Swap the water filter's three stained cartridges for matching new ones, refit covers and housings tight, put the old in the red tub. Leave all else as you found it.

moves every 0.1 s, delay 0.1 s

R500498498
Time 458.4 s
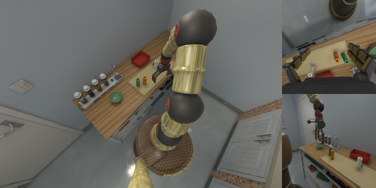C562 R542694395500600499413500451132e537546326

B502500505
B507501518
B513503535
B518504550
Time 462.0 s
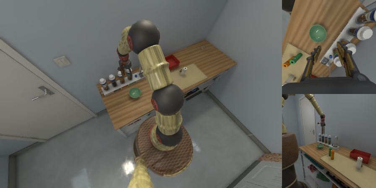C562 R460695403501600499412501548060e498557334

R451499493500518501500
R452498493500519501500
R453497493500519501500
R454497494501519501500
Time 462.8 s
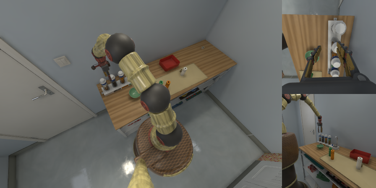C562 R418695399500600500452500588060e477568333

R462499503500517501500
R469499506500515501500
R479498507500511501500
R489498505500507501500
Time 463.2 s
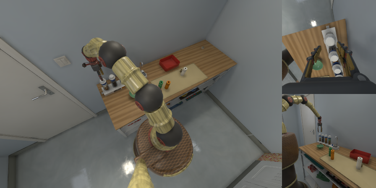C562 R404695401501600499473501596060e470576335

R497498503
R501498500501501501500
hold
hold
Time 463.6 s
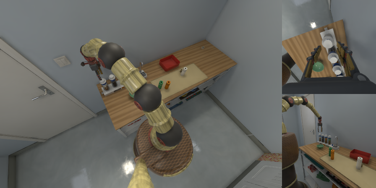C562 R402695402500600500476500597060e469577335

hold
hold
R502497500
R503496500
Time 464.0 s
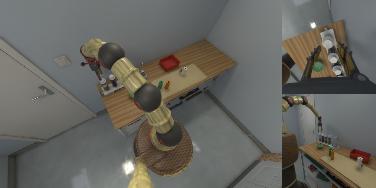C562 R402695402500600500476500597060e470577335

hold
hold
hold
R501501498
R501506497
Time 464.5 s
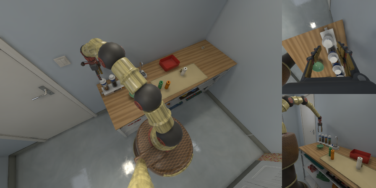C562 R403695402500600500476500597060e470577335

R502513496
R502519496
R502522498
R501521499
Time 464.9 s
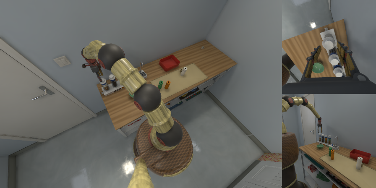C562 R403702401500600500476500597060e468581336

R501515499
R502508499
R502502499
hold
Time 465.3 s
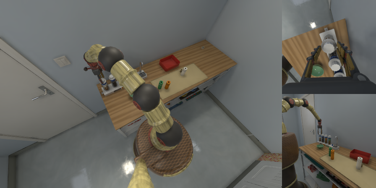C562 R403708401500600500476500597060e467583337

R502498499500500500460
R502498499500500500460
R501498500500500500460
hold
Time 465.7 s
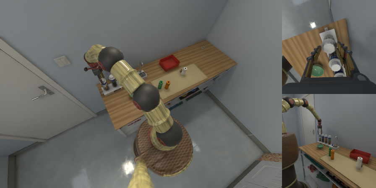C562 R403708401500600500476500597059e467583337

R502498499500500500460
R502498499500500501460
R502498499500500501460
R502498499500500500490
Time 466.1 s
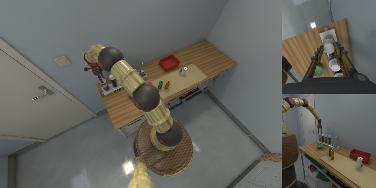C562 R403708401499600500476500597040e467583337

R502498499500500500490
R502498499500500500490
hold
hold
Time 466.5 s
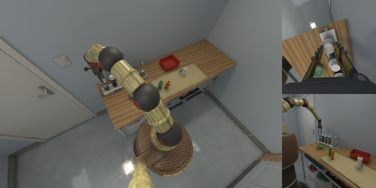C562 R403708401499600500476500597040e467583337

hold
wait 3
R502498499500478500500
R502498499500457500500
R502498499500449500500
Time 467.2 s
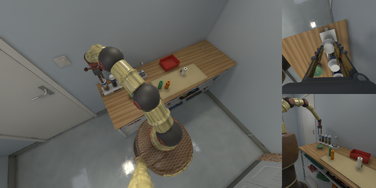C562 R403708401499600500455500589039e467583337

R502498499500448500500
R501498499501448500500
R501498499501449500500
R501498499500449500500
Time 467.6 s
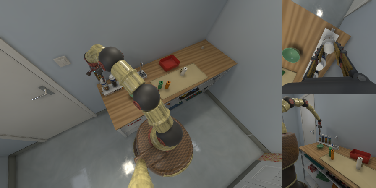C562 R403708401500600499405500532039e467584337

R502498499500449500500
R502498499500449500500
R502498499500449500500
R502498499501449500500
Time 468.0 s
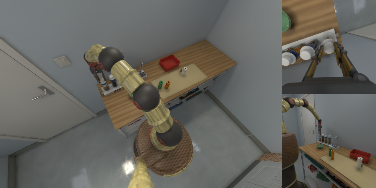C562 R403708401500600499410500457039e467584337

R502498499501449500500
R502498499500449500500
R502498499500449500500
R502498499501449500500
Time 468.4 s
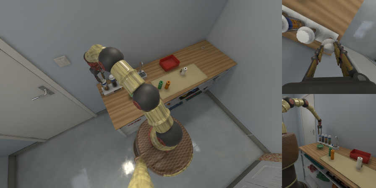C562 R403708401500600499465499406039e467584337

R502498499501449500500
R502498499501449500500
R502498499501449500500
R502498499501449500500
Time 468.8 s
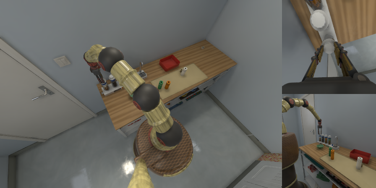C562 R403708401501600499540499409039e467584337

R502498499501449500500
R502498499501449500500
R502498499501449500500
R502498499501449500500
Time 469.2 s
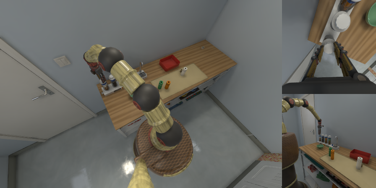C562 R403708401501600500593499463039e467584337

R502498499501449501500
R502498499501449501500
R502498499500452501512
R502498499500470501500
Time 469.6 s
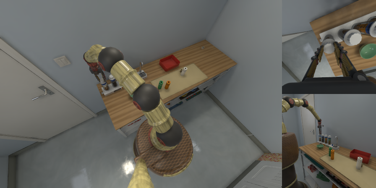C562 R403708401501600500593499538039e467584336

hold
R502498499500499501500
hold
R501498500500500500500
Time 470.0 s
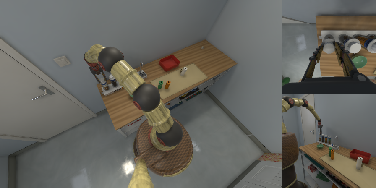C562 R403708401500600500585500553051e467583336

R501498500500504500500
R501498499500523500500
R502498499500544500500
R502498499500553500500
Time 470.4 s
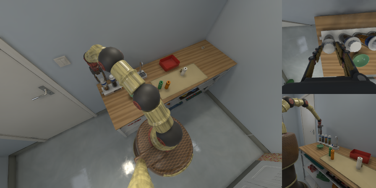C562 R403708401500600500595500532051e467584336

R502498500500555500500
R501498500500556500500
R501498500500555501500
R502498499500555501500
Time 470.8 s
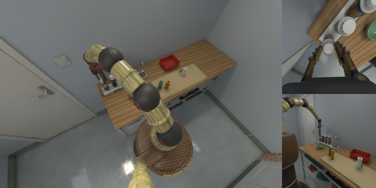C562 R402708401501600500587499451051e467584337

R502498499500555500500
R502498499500555500500
R501498499500555500500
R501498499500555500500
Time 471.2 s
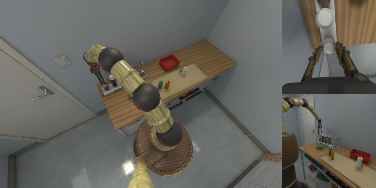C562 R403708401501600500523500403051e467584337

R502498500500555500500
R502498500500555500500
R502498499500556501500
R502498499500556501500
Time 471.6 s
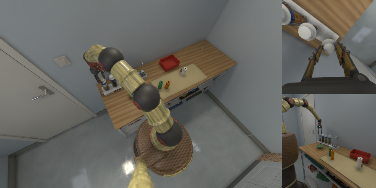C562 R403708401501600500443500418051e467584337

R502498499499555500500
R501497499499555500500
R501498500500555500500
R502498499500555500500
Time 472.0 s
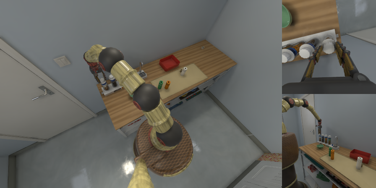C562 R402708401500600499401500488051e467584337

R502498499500555501500
R502498499500555501500
R502498500500555500500
R502498500500555500500
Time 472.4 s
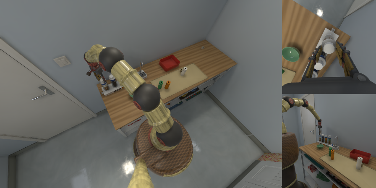C562 R403708401500600499424500565051e467584337

R501498499500555500500
R501498499500555500500
R501497499500555501500
R502497499500555501500
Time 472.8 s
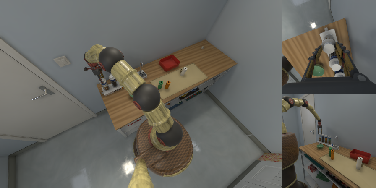C562 R402708401500600500497500600052e467584336

R502498500500552500500
R502498500500532500500
R501498499500511500500
hold
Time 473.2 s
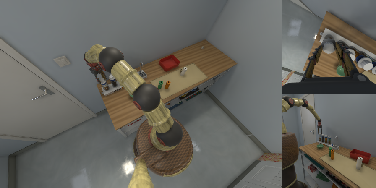C562 R403708401500600500554500584052e467584336

R501498499500500500476
hold
hold
hold
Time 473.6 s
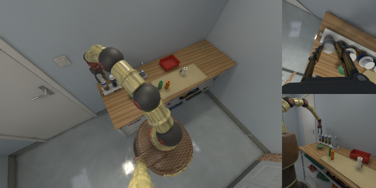C562 R402708401500600500555500584051e467584336

hold
hold
hold
hold
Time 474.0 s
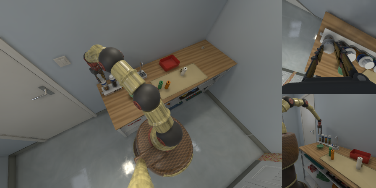C562 R402708401500600500555500584040e467584336

hold
hold
hold
hold
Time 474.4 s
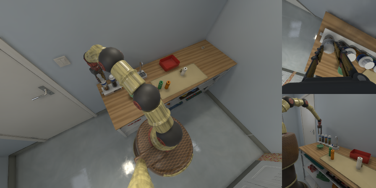C562 R402708401500600500555500584039e467584336

R502498499500477500500
R502498499500453500500
R502498499501445500500
R502498499501445500500
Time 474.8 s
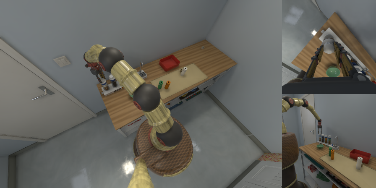C562 R403708401500600500502500600039e467584336

R502498499500445500500
R502498499500445500500
R502498499501445500500
R502498499500445500500
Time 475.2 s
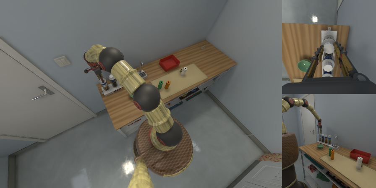C562 R403708401500600500428500569039e467584336

R502498499500445500500
R502498499500445501500
R502498499500444500500
R502498499500444500500
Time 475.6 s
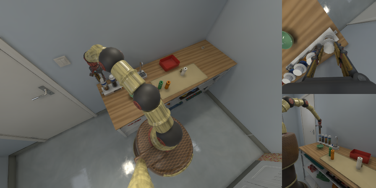C562 R403707401500600499400500493039e467584336

R502498499500445500500
R502498499500445500500
R502498499500445500500
R502498499500445500500
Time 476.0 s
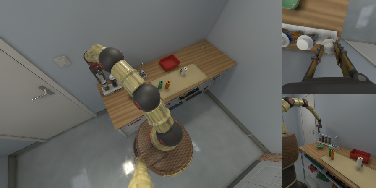C562 R403707401501600499438500421039e467584337

R502498499500445500500
R502498499500445500500
R502498499500444500500
R502498499500444500500
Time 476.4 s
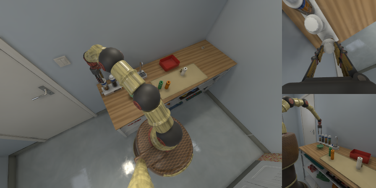C562 R403707401501600500517500402039e467584336

R502498499500445500500
R502498499500445500500
R502498499500445500500
R502498499501445500500
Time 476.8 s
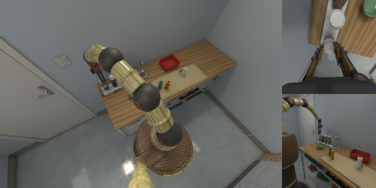C562 R403707401501600500585499447039e467584336

R502498499501445500500
R502498499500445500500
R502498499500444500500
R502498499500448500512
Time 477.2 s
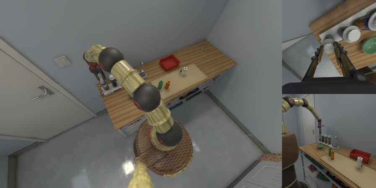C562 R403707401500600500596500527039e467584336

R502498499500468500500
Re495503504
hold
R502498499500500500500
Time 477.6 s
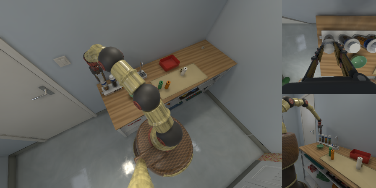C562 R403707401500600500585500553043e467583336

hold
hold
hold
R501498500500504500500
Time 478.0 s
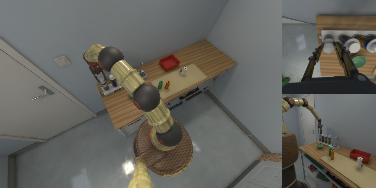C562 R403707401500600500585500553052e467583336

R501498500500523501500
R502498499500544501500
R502498499500554500500
R502498499500555500500
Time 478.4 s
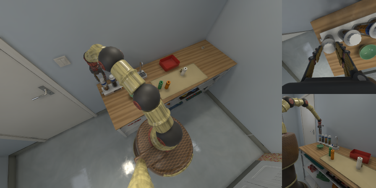C562 R403707401500600500600500501051e467583336

R501498499500555500500
R501498500500555500500
R501498500500555500500
R502498499500555500500
